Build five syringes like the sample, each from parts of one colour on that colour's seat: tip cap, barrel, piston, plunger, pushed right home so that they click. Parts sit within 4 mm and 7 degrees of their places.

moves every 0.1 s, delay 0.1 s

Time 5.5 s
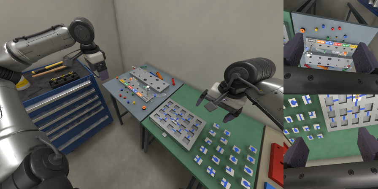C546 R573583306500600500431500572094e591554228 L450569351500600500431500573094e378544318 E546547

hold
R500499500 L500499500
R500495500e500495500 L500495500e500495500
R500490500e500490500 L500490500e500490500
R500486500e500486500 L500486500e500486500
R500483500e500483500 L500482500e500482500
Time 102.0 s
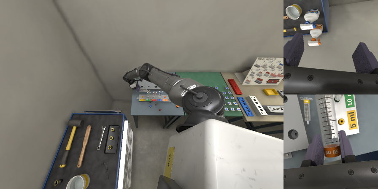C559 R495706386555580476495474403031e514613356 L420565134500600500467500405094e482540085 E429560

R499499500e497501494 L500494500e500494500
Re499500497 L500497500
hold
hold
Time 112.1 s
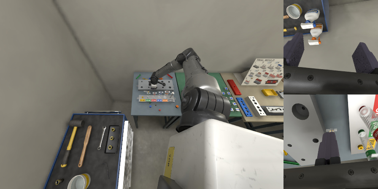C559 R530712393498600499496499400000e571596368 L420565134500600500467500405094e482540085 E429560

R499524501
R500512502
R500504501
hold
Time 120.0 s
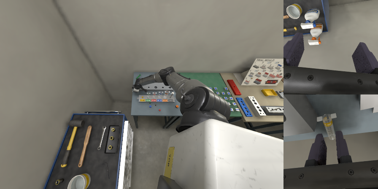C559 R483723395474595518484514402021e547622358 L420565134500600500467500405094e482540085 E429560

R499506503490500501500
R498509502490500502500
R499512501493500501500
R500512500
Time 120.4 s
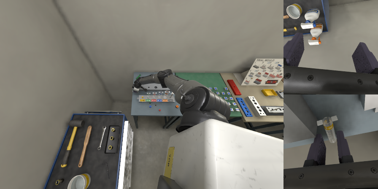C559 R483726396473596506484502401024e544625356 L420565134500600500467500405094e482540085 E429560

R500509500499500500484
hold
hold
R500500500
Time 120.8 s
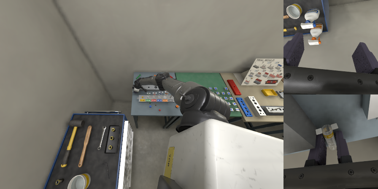C559 R483729396473596504484500401017e540629353 L420565134500600500467500405094e482540085 E429560

hold
hold
R500499500
R500493501
R500485501
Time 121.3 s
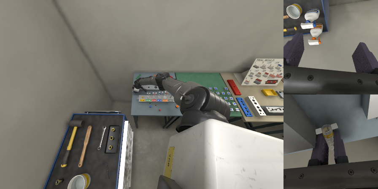C559 R483729396473596505484500401014e540629353 L420565134500600500467500405094e482540085 E429560

R500478500500499500500
R501476499500498499500
R504482496499493493500e505482513
R508491491498487486500e495487508
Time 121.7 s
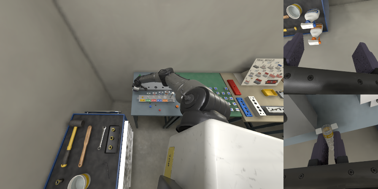C559 R483721396474596505485501401014e546622358 L420565134500600500467500405094e482540085 E429560

R510496488499482481500e489492504
R513498487501479478500e486495501
R514498488503478477500
R513498488504477477500
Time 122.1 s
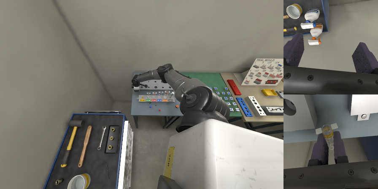C559 R488718391499600501510501400014e542618361 L420565134500600500467500405094e482540085 E429560

R513498488506477477500
R513497489509478478500
R513497490511478479500
R512497490512478480500
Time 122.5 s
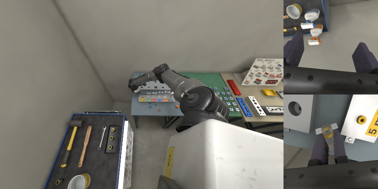C559 R494717386530594515543501410014e537618360 L420565134500600500467500405094e482540085 E429560

R511497490513478481500
R510496491515478482500
R509496491517478484500
R509496490518478485500
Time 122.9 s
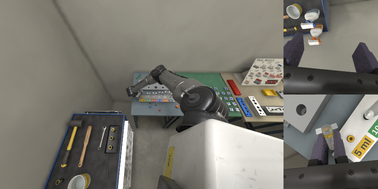C559 R499715382545577545571500429014e533619358 L420565134500600500467500405094e482540085 E429560

R509496491519478487500
R507496491520478488500
R507496491520478490500
R506498490519480493500e493512489
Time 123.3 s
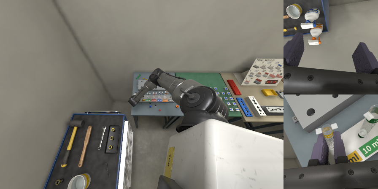C559 R502713378537551578590500457014e531624355 L420565134500600500467500405094e482540085 E429560

R505501492515485495500e494511490
R501503495510490497500
hold
hold
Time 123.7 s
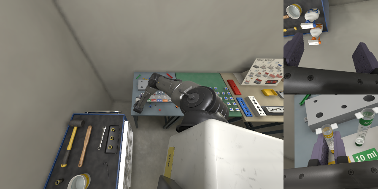C559 R504713375520529594598500479014e529628351 L420565134500600500467500405094e482540085 E429560

R500500501500500500500
hold
hold
R500503500
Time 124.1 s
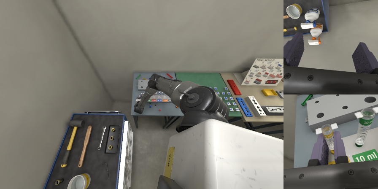C559 R504713375519528594598500480014e529629351 L420565134500600500467500405094e482540085 E429560

R500506500501500500500
R501509499
R501510498
R502510497
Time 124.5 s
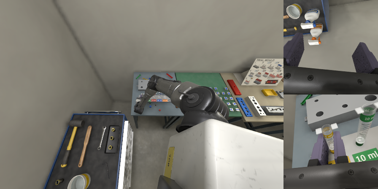C559 R504716375519526594598500480014e528631349 L420565134500600500467500405094e482540085 E429560

R502511496
hold
hold
R501504499
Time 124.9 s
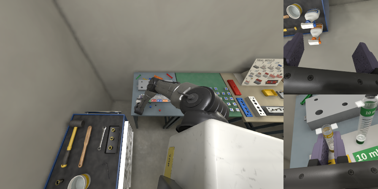C559 R504717374519525595598500480014e528633346 L420565134500600500467500405094e482540085 E429560

R500502500498500500510
R500501500498500500509
hold
hold
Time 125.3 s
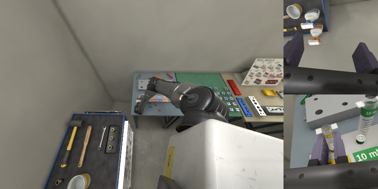C559 R504717375519526595598500480014e528632347 L420565134500600500467500405094e482540085 E429560

hold
hold
R500500499
R498499493
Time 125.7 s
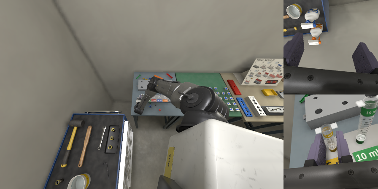C559 R504717375519527594598500480023e528632347 L420565134500600500467500405094e482540085 E429560

R497498487
R497497484499501500500
R500496485497502500508
R506497488490506502500
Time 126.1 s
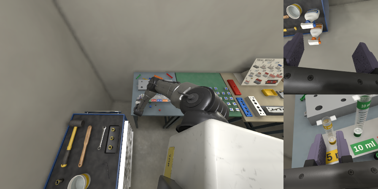C559 R503717369520528594598500479023e528632347 L420565134500600500467500405094e482540085 E429560

R512500489483510505500
R516503490477512508500
R518506487474514509500
R519507486474515511500e524479519
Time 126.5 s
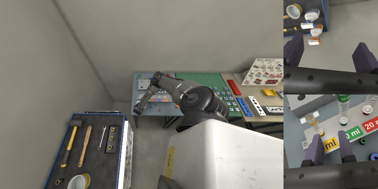C559 R509717364529554579594500465031e534627353 L420565134500600500467500405094e482540085 E429560

R518507486475515512500
R517506486475515514500
R517506485475515515500
R517506485477515517500
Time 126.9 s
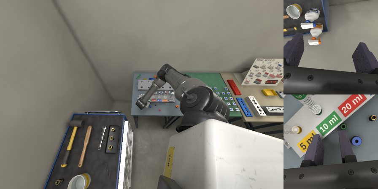C559 R516720357530584545583500445031e545618361 L420565134500600500467500405094e482540085 E429560

R515506485478515518500
R514505486479514518500
R513505487481513518500
R510506491487510514500
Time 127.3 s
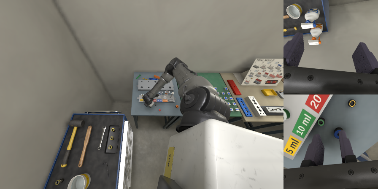C559 R522722351511599511569500428031e558610365 L420565134500600500467500405094e482540085 E429560

R506507494492506509500
R501505497496503505500
R501502499
hold
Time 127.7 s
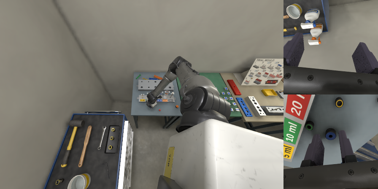C559 R524724349500600500563500422031e563608365 L420565134500600500467500405094e482540085 E429560

hold
R500506500
R500511500
R500511499
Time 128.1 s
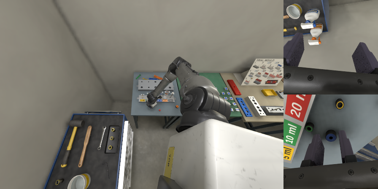C559 R524726349500600500563500422031e562608365 L420565134500600500467500405094e482540085 E429560

R500508500
R500504501
hold
hold
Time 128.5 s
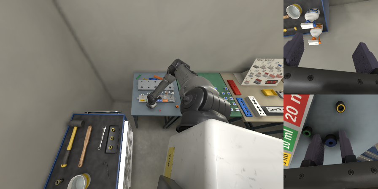C559 R524729349500600500563500422031e561611364 L420565134500600500467500405094e482540085 E429560

R500500500500500500485
hold
hold
hold
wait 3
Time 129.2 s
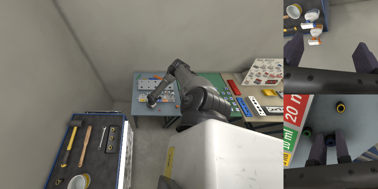C559 R524729349500600500563500422020e561611364 L420565134500600500467500405094e482540085 E429560

hold
R500499500500500500495
R500492500
R500482501
R503469503
R506460506500501500500
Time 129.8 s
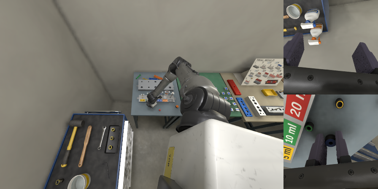C559 R525723349500600500563500422020e563608365 L420565134500600500467500405094e482540085 E429560

R510458510500503500500
R513461514499505500500
R518465518499506500500
R522469522500506500500
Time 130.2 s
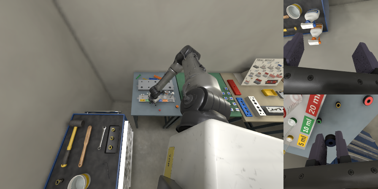C559 R529706354500600500559500419020e569593369 L420565134500600500467500405094e482540085 E429560

R528473527500508500500
R531476532500510500500
R532481532500510500500
R529486529500509500500
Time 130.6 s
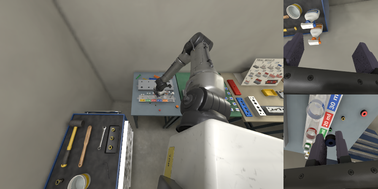C559 R541694366500600500548500412020e577576370 L420565134500600500467500405094e482540085 E429560

R520496520500506500500
R511504511500503500500
R504506503
hold
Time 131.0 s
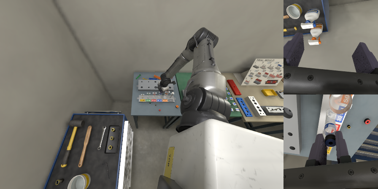C559 R549693374499600500541500409020e579571370 L420565134500600500467500405094e482540085 E429560

R500500501
hold
hold
R500504500
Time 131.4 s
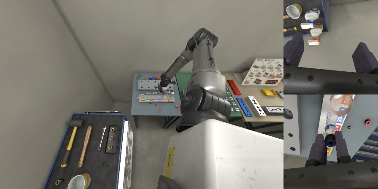C559 R549693374500600500541500409020e579571370 L420565134500600500467500405094e482540085 E429560

R500508500
R500509499
R500507500
R500505501
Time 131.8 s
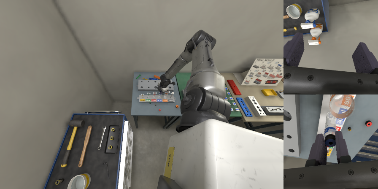C559 R549696374500600500541500409020e578573370 L420565134500600500467500405094e482540085 E429560

R500502500
hold
hold
R500500500500500500510
hold
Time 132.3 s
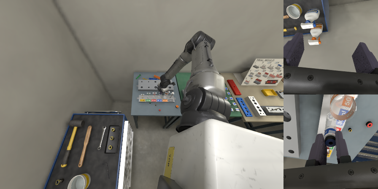C559 R549697374500600500541500409020e578575370 L420565134500600500467500405094e482540085 E429560

hold
hold
R500499500
R500493500
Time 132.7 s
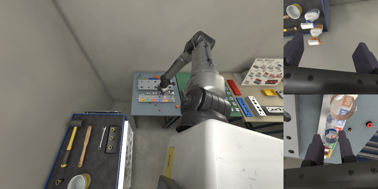C559 R549697374500600500541500409030e578575370 L420565134500600500467500405094e482540085 E429560

R502486499500500500507
R510485495500498500500
R520488489500497500500
R533495481500495500500
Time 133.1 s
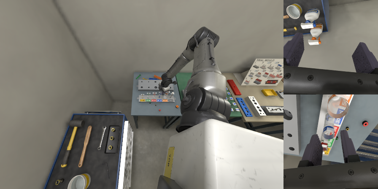C559 R552692372500600500543500410037e579570370 L420565134500600500467500405094e482540085 E429560

R543500475500493500500
R546504473499492500500e512495496
R544505475500492500500
R540507477500493500500
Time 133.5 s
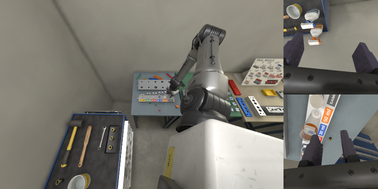C559 R570692362500600500552500414037e583566368 L420565134500600500467500405094e482540085 E429560

R539509477500493500500
R535514480500494499500
R530519484500495499500
R523526488500496500500
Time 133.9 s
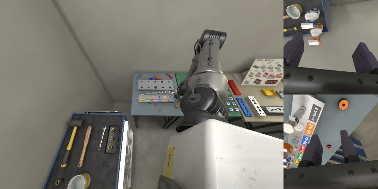C559 R585697353500600500559500420037e586569367 L420565134500600500467500405094e482540085 E429560

R518533490500497500500e469541507
R513540491499498500500e474548502
R513547491499499499500e483554495
R508543494e491545492
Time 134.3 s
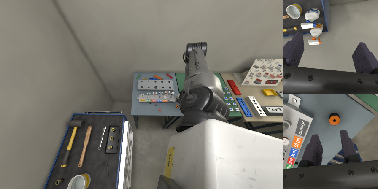C559 R592712349500600500563500422037e576585369 L420565134500600500467500405094e482540085 E429560

R502530498e498530492
R501515501
hold
hold
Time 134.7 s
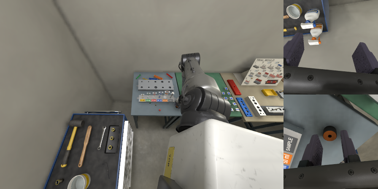C559 R594723348500600500563500422037e574599366 L420565134500600500467500405094e482540085 E429560

hold
R500506501
R499512502
R499512501
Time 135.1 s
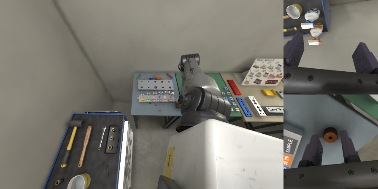C559 R593725349500600500563500422037e574600366 L420565134500600500467500405094e482540085 E429560

R500508500
R501504500
hold
hold
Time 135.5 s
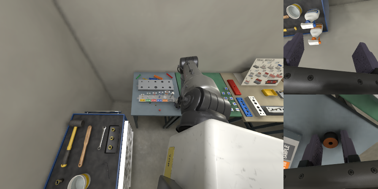C559 R594728349500600500563500422037e573604365 L420565134500600500467500405094e482540085 E429560

R499500500500500500485
hold
R500500500
hold
hold
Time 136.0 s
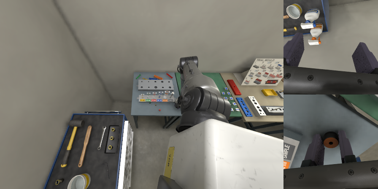C559 R593728349500600500563500422027e573604365 L420565134500600500467500405094e482540085 E429560

hold
R500499500
R500493501500500500495
R500485501
R498473502
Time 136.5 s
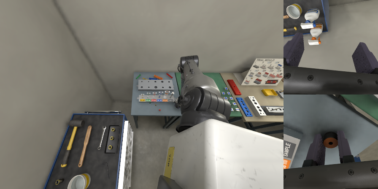C559 R593726349500600500563500422027e574603365 L420565134500600500467500405094e482540085 E429560

R495463503500501501500
R492460507500502501500
R489462510500503500500
R484466513500504500500
